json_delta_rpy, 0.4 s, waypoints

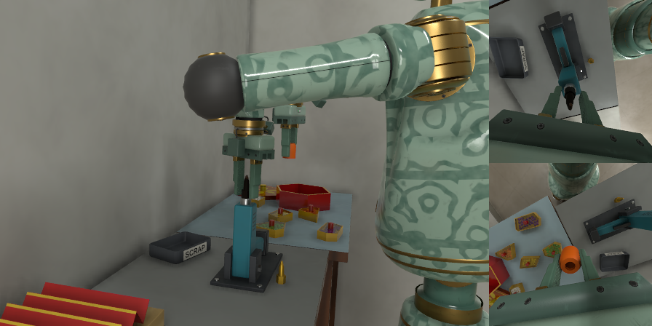R 405 -107 1024, 0 0 -100, 0 100 0, 33. L 405 137 959, 0 0 -100, -95 31 0, 34. Base. Camera 16 918 1140, 45 -88 -14, -89 -46 3

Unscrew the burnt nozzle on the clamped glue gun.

{"right": {"position": {"x": 0.2, "y": 0.0, "z": 0.1}, "grip": 0.20}, "left": {"position": {"x": 0.3, "y": 0.7, "z": 0.6}, "rotation": {"roll": 0.1, "pitch": -0.1, "yaw": 0.0}, "grip": 0.00}}
